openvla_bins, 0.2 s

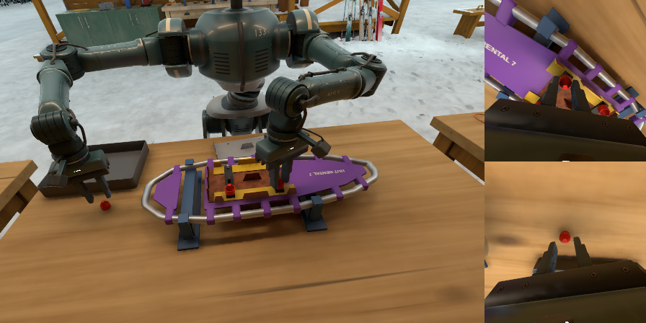R -381 90 622, 5 77 63, -92 28 -27, 32. L 89 43 558, 4 77 64, -83 38 -40, 24. Base. Camera 501, -4 -77 -64

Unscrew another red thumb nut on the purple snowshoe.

128 128 128 128 128 128 75 128 128 128 124 58 69 0 128 128 128
